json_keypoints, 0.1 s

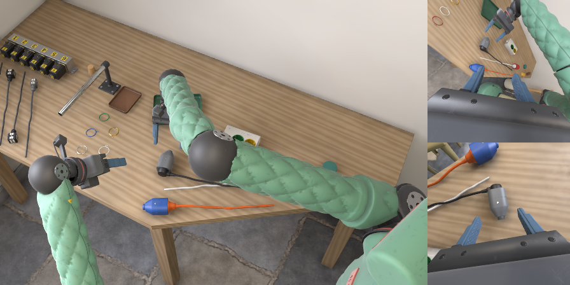R 802 -360 77, -8 53 -85, 99 15 0, 79. L 829 -84 327, -28 -67 -68, -78 -25 57, 60. Camera 354 462 1382, 19 -54 -82, -94 -33 0
{"right": {"points": [811.9, -423.5, 178.5, 753.3, -367.8, 76.9, 851.2, -353.2, 76.7]}, "left": {"points": [862.8, -3.4, 408.8, 797.3, -94.1, 349.8, 860.1, -74.4, 304.2]}}

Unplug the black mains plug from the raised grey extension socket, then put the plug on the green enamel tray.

{"right": {"points": [809.5, -419.2, 171.3, 753.1, -362.5, 69.8, 848.2, -349.6, 69.5]}}
